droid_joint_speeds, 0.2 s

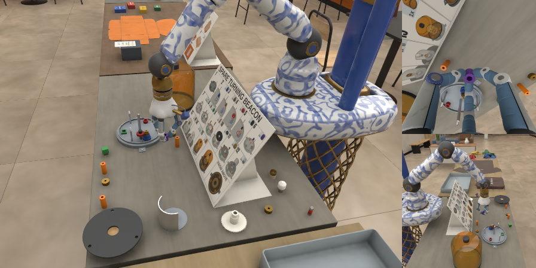R joints -3 45 7 97 -7 40 4, 545 72 95, -1 1 -100, 99 17 -1, 16, tips 0 -16 146, 15 8 146, -13 8 147. Torso joints 582. Base. Camera 635 894 722, -20 -77 -60, -97 23 4

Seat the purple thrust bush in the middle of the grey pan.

[0.54, 0.05, 0.35, -0.29, -0.35, 0.30, -1.46, 0.99, 0.000, 0.000, 0.000, 0.000, 0.000, 0.000, 0.000, 0.000, 0.000, 0.000, 0.000, 0.000, 0.00]
